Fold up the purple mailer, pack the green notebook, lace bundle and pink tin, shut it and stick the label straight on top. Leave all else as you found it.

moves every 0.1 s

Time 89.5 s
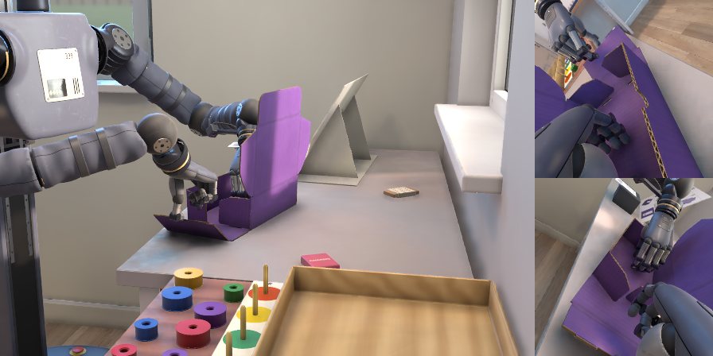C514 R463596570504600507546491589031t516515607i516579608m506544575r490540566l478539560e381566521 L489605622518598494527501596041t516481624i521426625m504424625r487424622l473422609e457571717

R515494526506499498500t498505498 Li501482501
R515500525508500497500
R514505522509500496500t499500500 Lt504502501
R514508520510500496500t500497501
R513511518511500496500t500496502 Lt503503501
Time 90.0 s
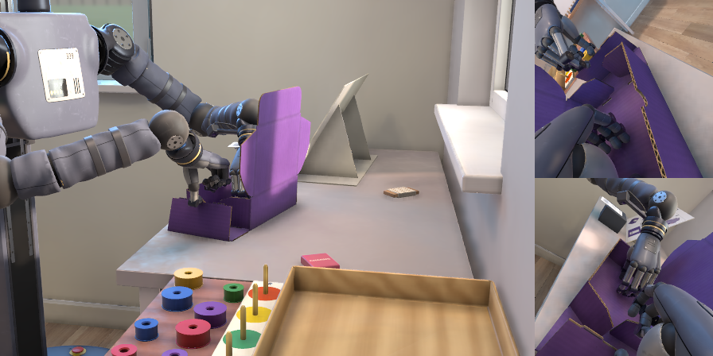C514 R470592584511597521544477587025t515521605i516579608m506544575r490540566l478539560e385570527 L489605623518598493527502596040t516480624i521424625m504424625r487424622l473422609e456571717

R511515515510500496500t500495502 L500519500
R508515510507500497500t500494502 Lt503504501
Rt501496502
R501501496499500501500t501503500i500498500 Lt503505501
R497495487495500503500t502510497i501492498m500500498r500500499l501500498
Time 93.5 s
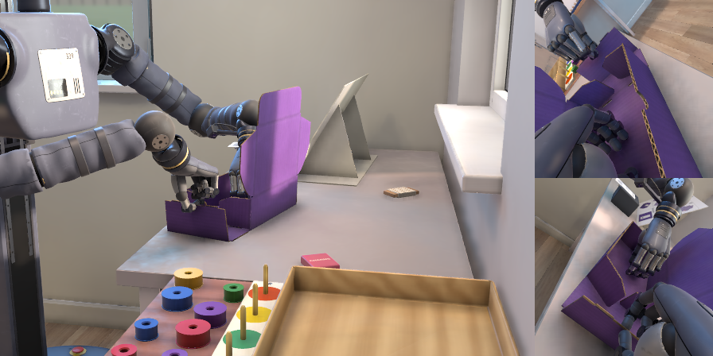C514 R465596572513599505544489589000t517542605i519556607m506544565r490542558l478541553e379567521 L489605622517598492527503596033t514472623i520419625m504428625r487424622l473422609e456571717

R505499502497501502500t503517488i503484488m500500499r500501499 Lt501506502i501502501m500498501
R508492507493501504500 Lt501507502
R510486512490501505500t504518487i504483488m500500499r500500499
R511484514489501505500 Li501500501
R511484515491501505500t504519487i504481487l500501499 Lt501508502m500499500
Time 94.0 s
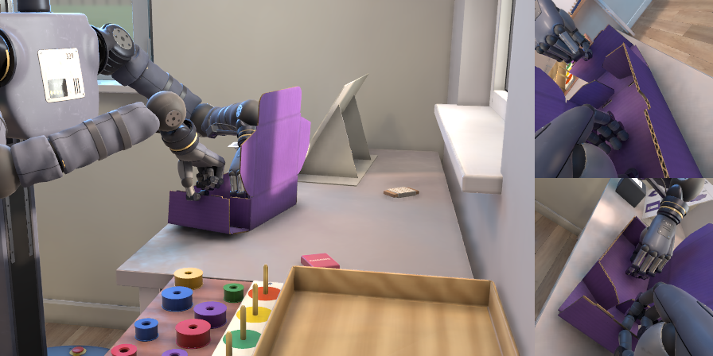C514 R467590576506599492545504589000t517542605i519556607m506544564r490543557l478541552e389563523 L489605621517598492527503596034t514472623i520420625m504426626r487424622l473422609e456571717

R511484515492501505500 Lt501508501
R511485516493501504500
R511484518494501503500
R511487518494500503500t502519486i504483487m500501499r500501499
R511492517495500503500t502519487
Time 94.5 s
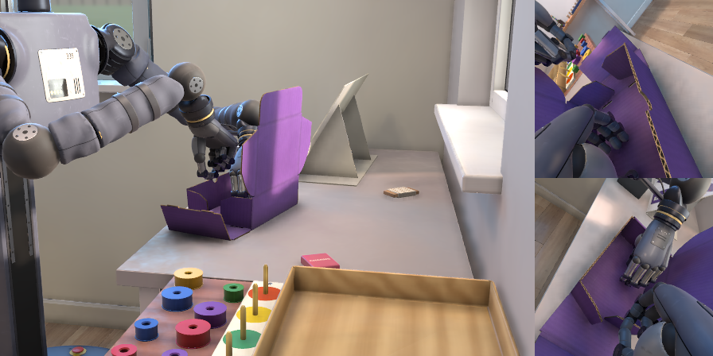C514 R472582584499598479546519587000t519544605i519553607m506545563r490543556l478542551e403556529 L489605622517598492527503596036t513474623i520422625m504425626r487424622l473422609e456571717

R510495514496501503500
hold
Rt503519486i504482487
hold
Rt502516488i504484488m500500499r500501498l500500499
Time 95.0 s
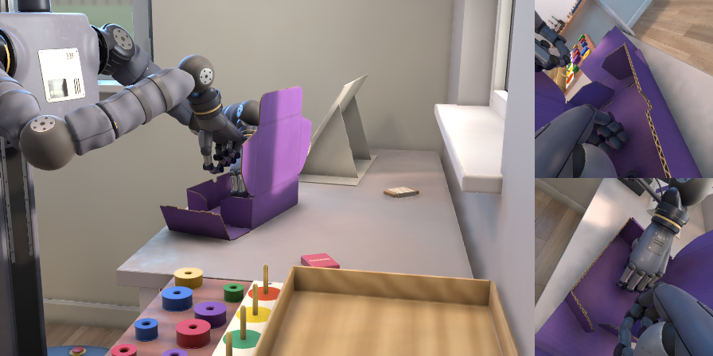C514 R473580587497597475546523586000t519544606i519553608m506545562r490543556l478542551e407553533 L489605621517598492527503596036t513475623i520422625m504425626r487424622l473422609e456571717

Rt501512492i503488492m500501497l500501498 L502502500500500500500
Rt501507495i502493495r500501498
Rt500502498i501498498m500501498r500501498l500501498 Lt501505501
Rt499498499i500501499m500500501r499500500l501500500
Rm500498504r500499502l501498503
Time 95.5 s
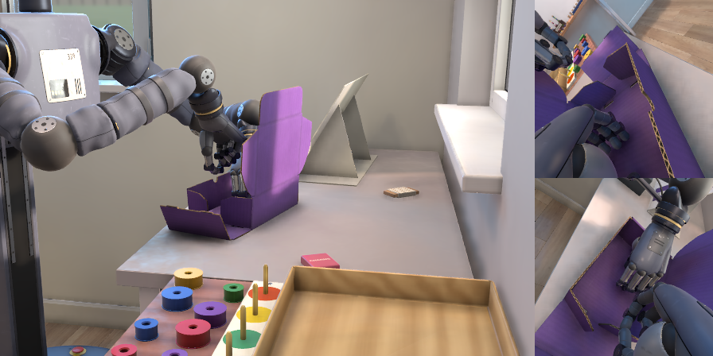C514 R474581587497597476546523586000t518543605i520554607m506546560r490544554l477543548e407553533 L489605621517598492527503596040t515478624i521421626m504425626r487424622l473422609e456571717

Rm500498506r500498504l501498504 Lt500502501
R503498506498500501500t500501499i500499499m500498505r500498505l501498504 L500509503502500501500t500501501m500501500
R505495513496500502500t501509495i502491495m500499504l501499503 L498517505504501501500
R508496517495500502500t503516489i504485490m500500501r500500501 L498520506
R510500517495500503500m500501498r500501497l500501498
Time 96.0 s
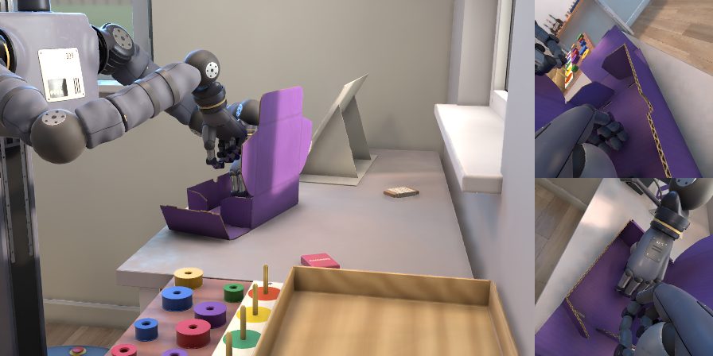C514 R475579592495595471546528584000t518543604i521553606m506544567r490542559l479540554e412551537 L489605622518598493527502596039t513477624i519420625m504426626r487424622l473422609e456571717

R511502516495500503500t502510493i501491494m500500497r500501497 Lt502503500i502501500
R511502516495501503500t502506496i502495497m500500497
R508502511496501502500t501501499i501499500m500500497r500501498l500501498 Lt502504501m500499500
Rt501498501i501502501r500501498 Lt502501501i502502501m500500499
R499501493502499499500m500501501r500500501l500500501 Lt503499501i502504501
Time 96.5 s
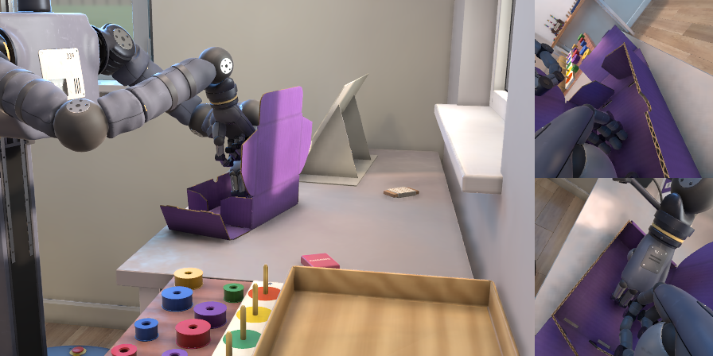C514 R478579598491593464545536582000t517543604i520554607m506544562r490543556l478542550e418548545 L489605622517598493527502596039t513476623i519419625m504425625r487424622l473422609e456571717

R495501484506499497500m500500503r500499503l501499503 Lt503497500i502506500m500502499
R492501479508500497500t501504497i501496497m500499505r500499504l501498504 Lt503495500
R491501478508499497500t502513492i502488492m500499503r500499502l501499502 Lt503496500
R492503479507499496500t503518487i503483488m500500501r499500500
R493507479507500496500t503514490i503487491m500500497r500501497l500501498 Lt503497500
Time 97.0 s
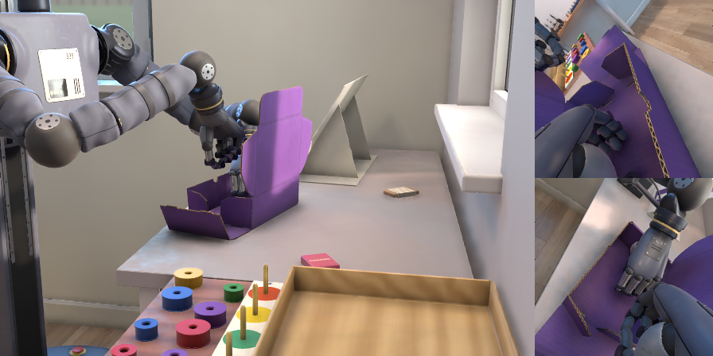C514 R473579589498597476546523586000t517544604i519554606m506544566r490542559l479540554e408553533 L489605622517598493527502596038t513476623i519418625m504427624r487424622l473422609e456571717

R492509480508499497500t502510493i502491494 Lt503498500i502505500
R492508480508499497500t502506496i502494497m500500498 Lt503499501m500500501
R496506486505500498500t501503497i501497498m500500501r500499500 Li502505501
R500504494502500500500t500493501i500505501m500500505r500498503l501498503
Rt499485502i498512502m500501508r500498508l501498507 Lt503500501i502504501m500499500
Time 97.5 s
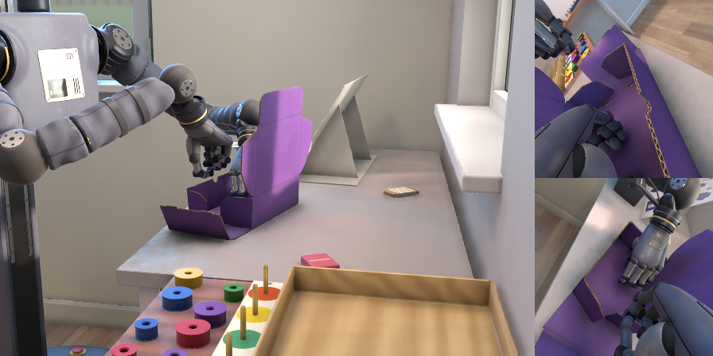C514 R469582581503599486546511588000t518542603i520554606m506544565r490542558l478541552e397558526 L489605622518598493527502596038t513476624i519419625m504427625r487424622l473422609e456571717

R503501500t500483504i499514503m500501507l500499505 Lt503501501
Rt499490501i498509501m500500506l500500502 Lt502502501i502503501
Rt500497500i499502500r500500502l500500502 Lt502503500
Rt500501500r500500502 Lt502504500i502502500m500499500
Rt500501500
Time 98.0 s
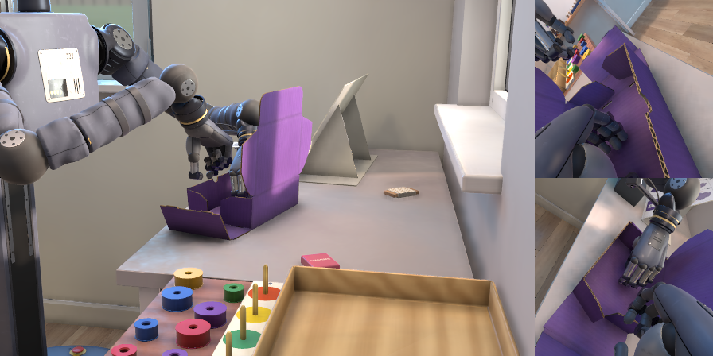C514 R469582581503599486546511588012t517528606i518566608m506544574r490540565l479539559e397558526 L489605622517598492527503596039t513477623i519419625m504426625r487424622l473422609e456571717

Rt500501500i500499500 Lt503502501
Rt500501500 Lt503498501i502504501m500501500
Rt500501500i499499500 Lt503494500i502506500m500503499
Rt500501500
Ri500499500 Lt503495500i502506500m500501500
R503501500i500499500 Lt503496500
Rt500501500 Lt503498500i502506500
Ri500499500 Lt503499501i502505501m500499500
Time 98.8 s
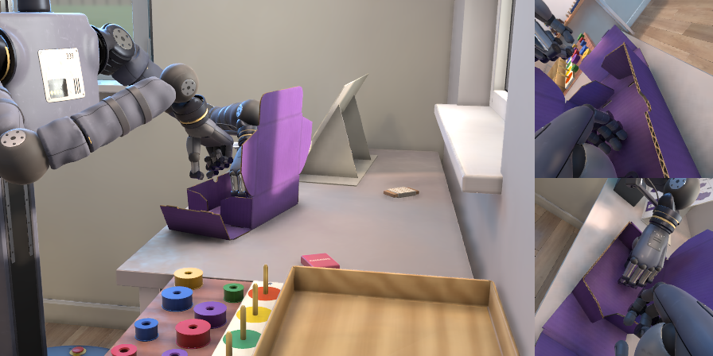C514 R470582581503599486546511588009t517530606i518564608m507544574r490541566l478539559e398558526 L489605622517598493527502596038t513476623i519418625m504427625r487424622l473422609e456571717

Lt503500501
Li502504501
R501503497503499499500t500497500i500502499 Lt503501500
R497506487508499496500i500502500 Li502503500m500499500
R493510477513499494500t500495500i499505500
R491511474515499493500 Lt503499501i502504500
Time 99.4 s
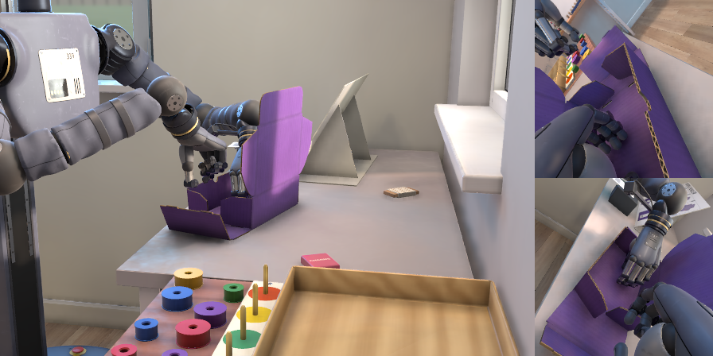C514 R467584575510600500545495589014t517526606i517568608m506544574r490541566l478539559e389562523 L489605622517598492527503596039t513476623i519419624m504426625r487424622l473422609e456571717

R492512476515499493500 Lt503495501i502506501m500502500
R494512481512499494500 Lt503494500i502506501
R496513485508499496500 Lt503495500
R498514489507499497500 Lt503498500i502505500m499500500
R499515493506499498500i500499499 Lt503500500i502504500m500499500
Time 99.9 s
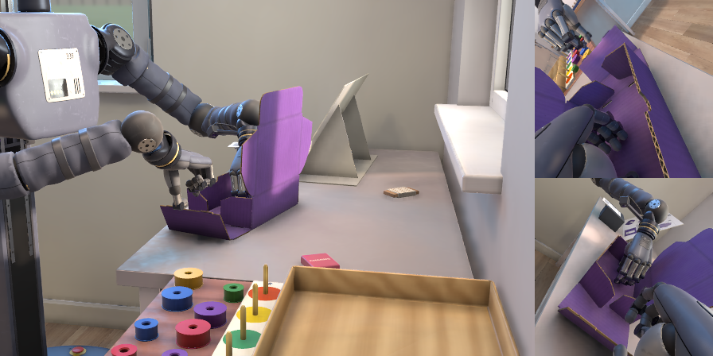C514 R464590567520596519542474587017t517525606i517569608m506544574r490541566l478539559e374569520 L489605622517598493527502596037t513476623i519418625m504427625r487424622l473422609e456571717

R502516499t500503499i501496498m500500499r500500499 Lt503502500m500498500
R504516504t500503500i500496500m499500500r500499500 Lt503502501i502503501
R506515507499500501500t500505499i501495499m500500499r500500499 Lt503500501i502503501
R506514506498500501500t500499501i500500501m500500501r499500500 Lt503497501i502505501m500501500
R504509503t500502499i500497499m501500500 Lt503496500
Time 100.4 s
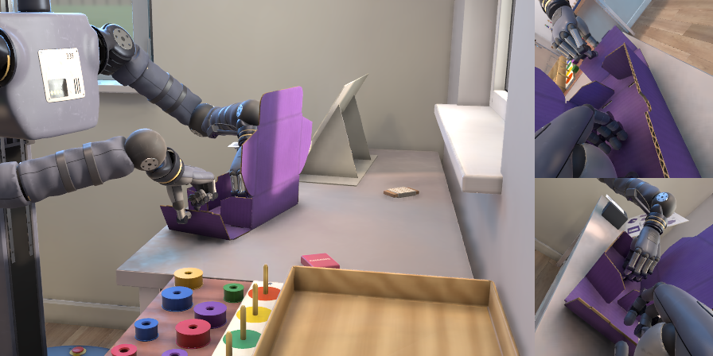C514 R465597570519596519541474587011t517528606i518565607m506544574r490540566l478539559e374572522 L489605622517598492527503596038t513476623i519419625m504426625r487424622l473422609e456571717

Rt500498501i500501501m500500501r500500501
Rt500502499i500497499m500500499r501500500 Lt503498500i502505500
Rt500500501i500500501m499500500 Lt503500500i502504500m500499500
Rt500504501i500496501 Lt503501501i502503500
Rt500504501i500496501m500500501
Rt500504500i500495500 Lt503498501i502505501
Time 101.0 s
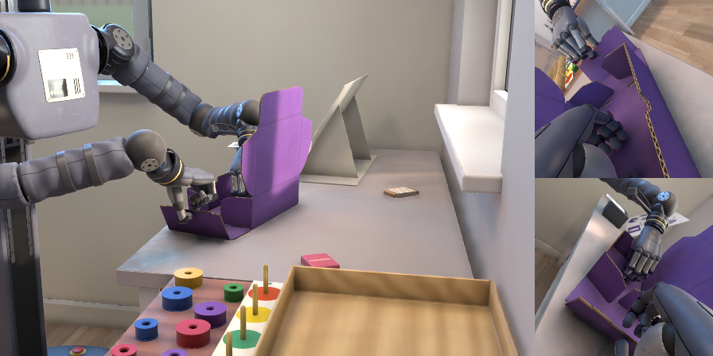C514 R465597570519596519541474587005t517532607i518561608m506543574r491540566l479539559e374572522 L489605622517598493527502596039t513476623i519419625m504426625r487424622l473422609e456571717

Rt500503500i501495500 Lt503497500m500501500
Rt500503500i501495500 Lt503498500
Ri500495500 Lt503499500i502504500
Rt500503500i500495500 Lt503500500m500499500
Rt500503500i500495500 Lt503501501i502503500
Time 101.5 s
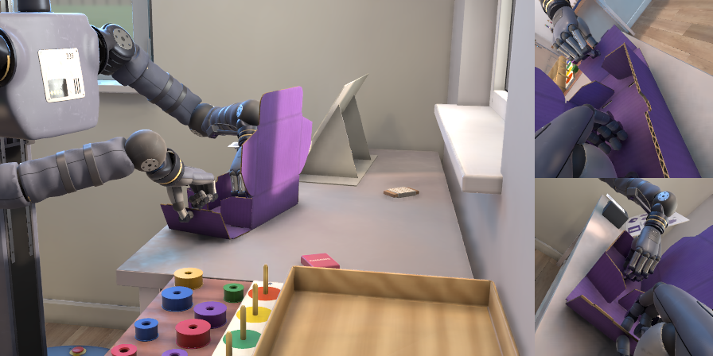C514 R465597570519596519541474587000t517536607i519554608m506543574r491540566l479539559e374572522 L489605622517598493527503596038t513476623i519419625m504426625r487424622l473422609e456571717

Rt500503499 Lt503500501
Rt501501498i501497498 Lt503497500i502505500m500501500
Rt501510493i502490492m500500497r499500498l500500499 Lt503496500i502506501
Rt502517489i504483487r499500497l501500497
Rt503520487i504481485m500500497
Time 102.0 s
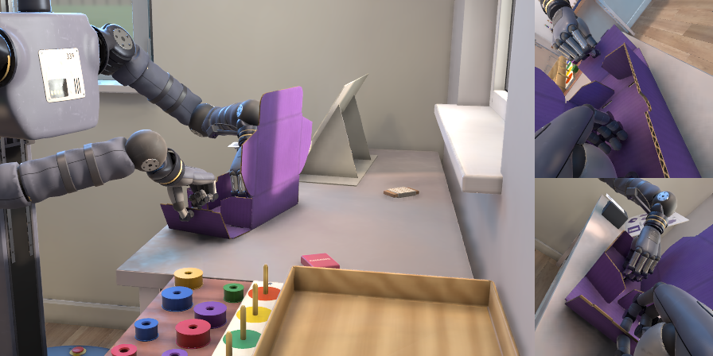C514 R465597570519596519541474587000t518537606i520552608m506544572r490540563l479539557e374572522 L489605622517598492527503596038t513476623i519419625m504427625r487424622l473422609e456571717

Rt503520487i504480485m500500497r500500497l501501497 Lt503498500i502505500
Rm500500497r500500497 Lt503499500i502504500
Rm500500497l500500498 Lt503500501m500499500
R502501499499501501500m500500497r500501497l500500498
R505495505494501504500 Lt503499501i502505501
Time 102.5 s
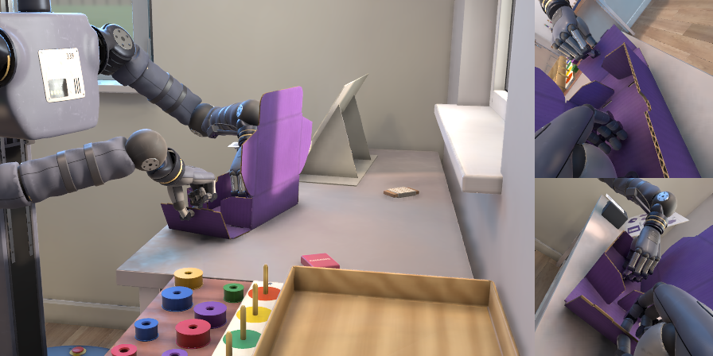C514 R465597570519597518542476587000t517538606i519552608m507544567r490541559l479540554e374572522 L489605622517598493527502596038t513476623i519418625m504426625r487424622l473422609e456571717

R508488511488501507500i505480484m500500497r500501497l500501498 Lt503498500
R509484514485502508500 Lt503499500m500501500
R509484515484502508500m500500497r500501498l500501498 Li502504500
R510485516486502507500 Lt503500500
R511485517489502506500
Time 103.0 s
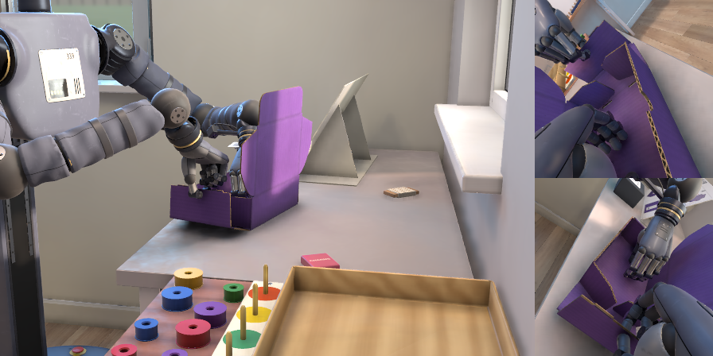C514 R469589578506600492546504589000t518538606i519551609m507544563r490542557l478541551e389564524 L489605622517598492527503596038t513476623i519419625m504427625r487424622l473422609e456571717

R511483517490501505500m500501499r500501499 Lt503498501
R511486518490501505500
R512489519492501504500
R512491519493500504500
R512493520493500504500
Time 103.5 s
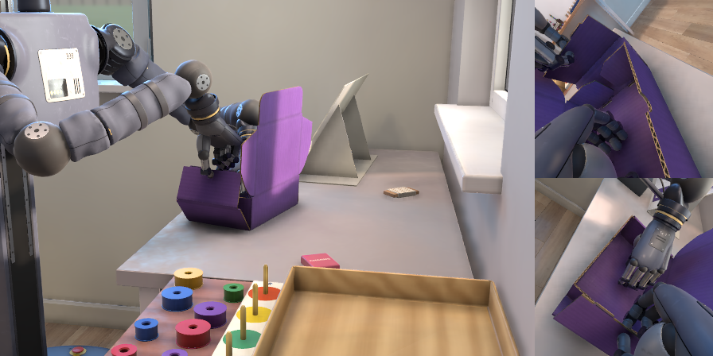C514 R473582587497597476546522586000t517538606i519551609m507545563r490543556l478541551e405556532 L489605622517598493527502596038t513476623i519419625m504427625r487424622l473422609e456571717

R512495520494501504500 Lt503500500m500499500
R512497519494501503500 Lt503501501i502503501
R511499518494500503500 Lt503502501
R511501518495500503500 Lt503500501
R511502517495500503500 Li502504500
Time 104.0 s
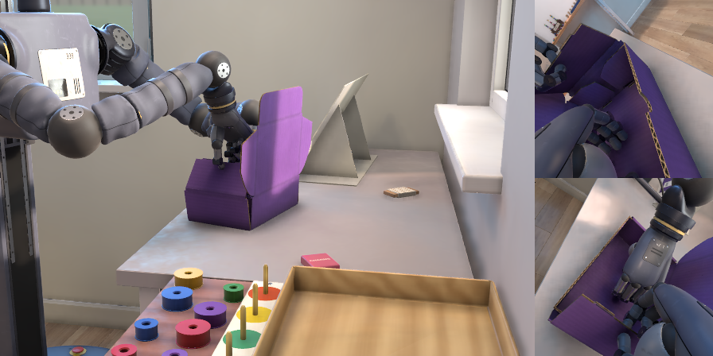C514 R478580596491593465546535582000t517538606i519552609m507545563r490543556l478541551e416550543 L489605622517598493527502596039t513476623i519419625m504426625r487424622l473422609e456571717

R508502511
R503502503
R498502492503500499500
R494501483507499497500
R491501479509499496500e478510473
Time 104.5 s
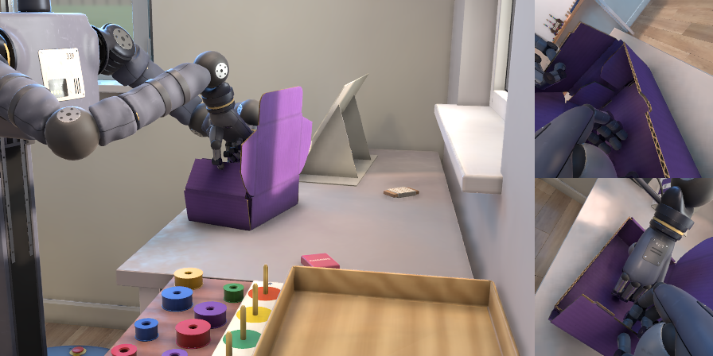C514 R477580594494595469546530583000t517538606i519551609m507545563r490543556l478541551e415551542 L489605622517598493527502596038t513476623i519419624m504426625r487424622l473422609e456571717

R491502479508499496500t503519488i505480482e477509474
R492505480508499497500
R492508481508499497500
R492509481508499497500
R493509481508499497500t502515491i504484486
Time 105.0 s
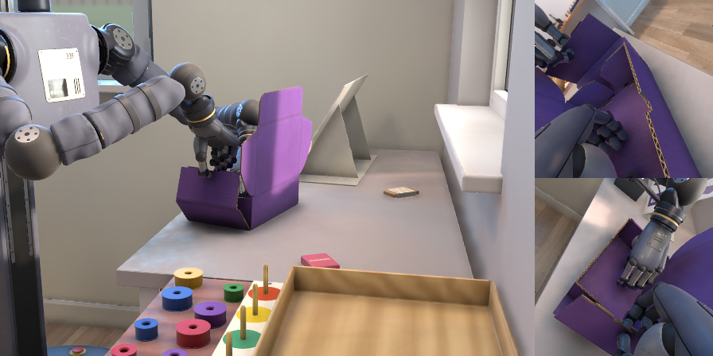C514 R472583584502599484546514587000t517538606i519551609m507545563r490543556l478541551e402557530 L489605622517598493527502596039t513476623i519419624m504426625r487424622l473422609e456571717

R496507488505499498500t501506497i502493495
Rt500499500i500501500
Rt500498500i499502501
Rt500497500i497503501
Rt500496499i499504500
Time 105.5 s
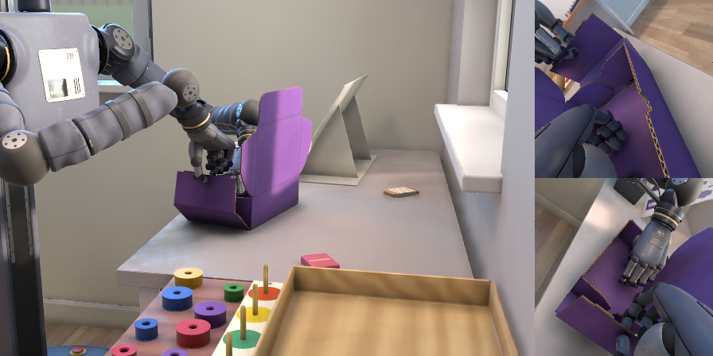C514 R471584582503599486546511588000t518536606i520553609m507545563r490543556l478541551e398559527 L489605622518598493527502596038t513476623i519419624m504426625r487424622l473422609e456571717

Rt500491501i498511499m500499505r500498503l501498502
Rt500494501m500499506r500498506l501498505
Rt500498500m500500507r500498506l501498505
Rm500500506r500500503
Rm500500505r500500502l500500502 Li502503501
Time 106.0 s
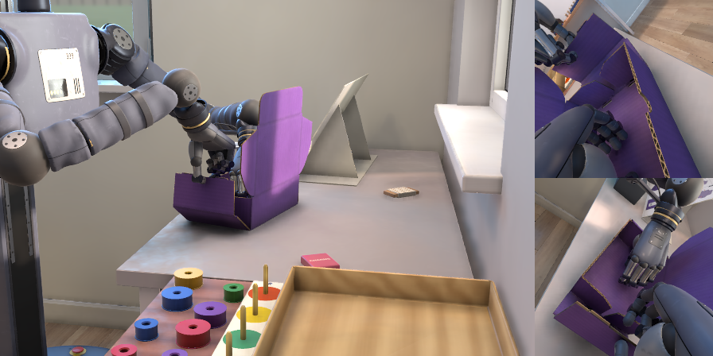C514 R471584582503599486546511588009t518530606i518564608m507544572r490540562l479539556e398559527 L489605622518598493527502596038t513476623i519419624m504426625r487424622l473422609e456571717

Rt500501500i500500499r500500502l500500502
hold
Rr500500502l500500502
Rr500500502
R502500499m500500501 Lt503501500
R502489498501500500500
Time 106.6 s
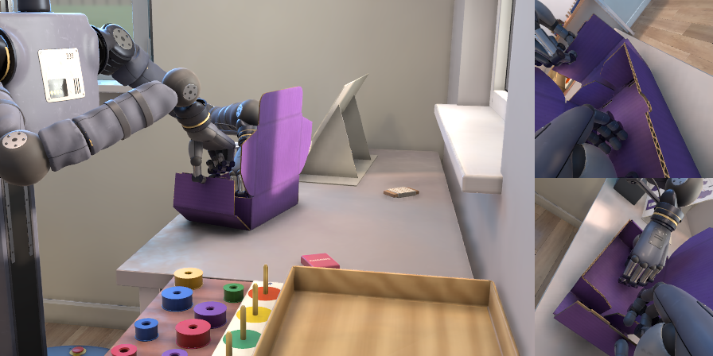C514 R470583582503599486546511588008t518530606i518564607m507544574r490540566l478539559e398559527 L489605622517598493527502596039t513476623i519419625m504426625r487424622l473422609e456571717

R500476496501500499500
R494475487502500497500 Lt503498501i502504501
R488482476503500496500 Lt503497500i502505500m500501500
R486485469504499495500 Lt503496500
R486486470504499495500
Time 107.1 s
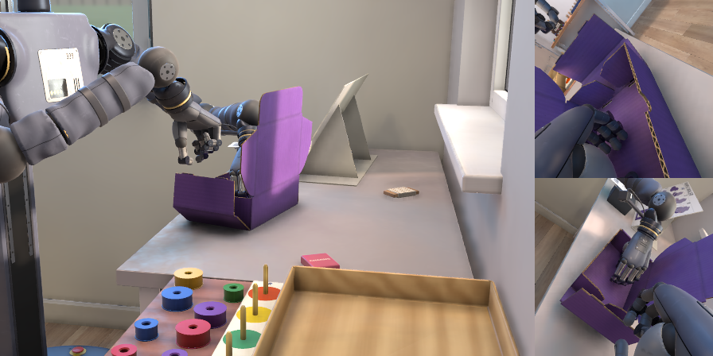C514 R465571571511599492546502589008t518530606i518564607m507544574r490540566l478539559e391556520 L489605622517598493527502596038t513476623i519419625m504427625r487424622l473422609e456571717

R492492481 Lt503497500
R499498494501500500500
Lt503498501
Li502505501
hold
Rt500498504i499503505m499500503r500500501
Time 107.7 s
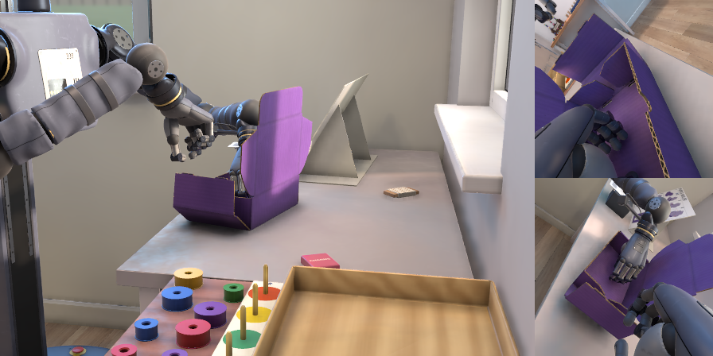C514 R463569568512599493546500589008t518530606i518564607m507544574r490540566l478539559e386555517 L489605622517598493527502596038t513476623i519419625m504427625r487424622l473422609e456571717

Rt500488513i499515515m499503519r500498511l501499504
Rt500474517i499530517m497523541r498508536l501499523
Rt499465513i503534510m498547544r496542553l498521545
Rt499472505i505521502m499558529r497560543l491555541
Rt498484499i504509499m501536509r499555518l492560520
